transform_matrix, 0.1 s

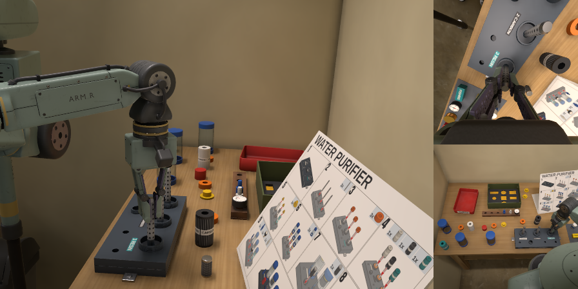R 467 -222 113, -1 0 -100, 96 27 -1, 11. Base. Camera 437 -935 459, 20 94 -29, 98 -20 4
matrix: -0.268 0.963 -0.009 0.467 0.963 0.268 0.000 -0.222 0.003 -0.009 -1.000 0.113; gripper: 0.011
base: 0.000 0.000 0.000

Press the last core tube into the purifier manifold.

matrix: -0.268 0.963 -0.009 0.467 0.964 0.268 -0.001 -0.222 0.002 -0.009 -1.000 0.104; gripper: 0.006
